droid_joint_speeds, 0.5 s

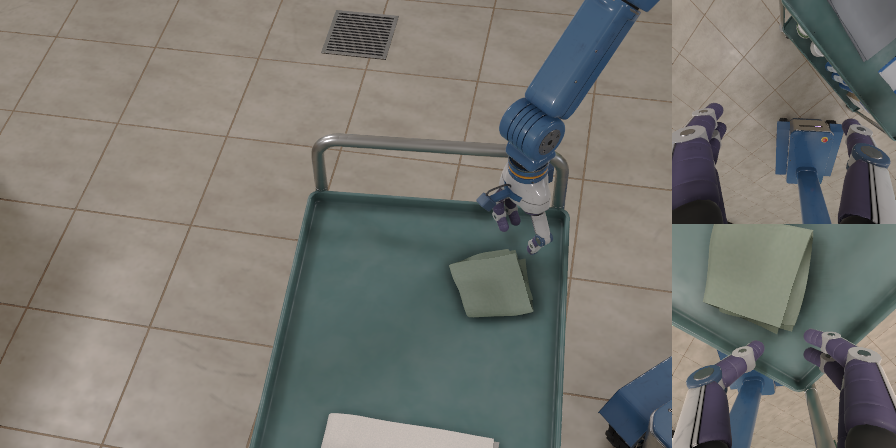R joints 151 16 106 -20 -44 98, 519 -298 870, 1 -1 -100, -3 -100 1, 44, tips 0 -31 146, 12 30 147, -12 30 147. L joints 124 0 66 0 -57 90, 659 225 826, 0 0 -100, 0 -100 0, 126, tips 0 75 145, 12 -74 147, -12 -74 147. Torso joints 599. Camera 1274 558 2261, -29 -57 -77, -85 52 -7

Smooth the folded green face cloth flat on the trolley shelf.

[-0.04, -0.03, -0.06, 0.01, 0.02, -0.44, 0.00, 0.000, -0.075, -0.001, 0.000, 0.072, 0.001, 0.000, 0.071, 0.001, 0.00, 0.00, 0.00, 0.00, 0.00, 0.00, 0.00, 0.000, 0.000, 0.000, 0.000, 0.000, 0.000, 0.000, 0.000, 0.000, 0.000]
